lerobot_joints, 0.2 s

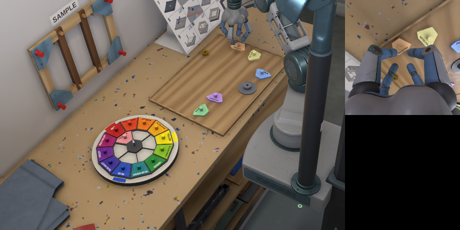R joints 75 -44 50 66 0 64 -131, 531 -412 78, 0 0 -100, -18 98 0, 42, tips 0 -30 157, 30 0 157, 0 30 157, -30 0 157. Torso joints 578. Base. Camera -376 1017 1388, 48 -50 -72, -80 -58 -13
{"j1.pos": 74.6, "j2.pos": -43.9, "j3.pos": 49.6, "j4.pos": 66.2, "j5.pos": -0.3, "j6.pos": 64.4, "j7.pos": -131.0, "grip.pos": 26, "thumb_x.pos": 0.0, "thumb_y.pos": -30.3, "thumb_z.pos": 157.4, "index_x.pos": 30.4, "index_y.pos": 0.0, "index_z.pos": 157.1, "middle_x.pos": 0.0, "middle_y.pos": 30.3, "middle_z.pos": 157.3, "ring_x.pos": -30.0, "ring_y.pos": 0.0, "ring_z.pos": 157.2, "t1.pos": 577.9, "forward.pos": 0.0, "left.pos": 0.0, "turn_left.pos": 0.0}

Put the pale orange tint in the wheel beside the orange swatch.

{"j1.pos": 74.2, "j2.pos": -41.8, "j3.pos": 52.2, "j4.pos": 64.5, "j5.pos": 0.2, "j6.pos": 63.3, "j7.pos": -132.6, "grip.pos": 26, "thumb_x.pos": 0.0, "thumb_y.pos": -30.7, "thumb_z.pos": 157.4, "index_x.pos": 30.1, "index_y.pos": 0.0, "index_z.pos": 156.9, "middle_x.pos": 0.0, "middle_y.pos": 30.6, "middle_z.pos": 157.3, "ring_x.pos": -30.2, "ring_y.pos": 0.0, "ring_z.pos": 157.1, "t1.pos": 577.9, "forward.pos": 0.1, "left.pos": 0.0, "turn_left.pos": 0.0}
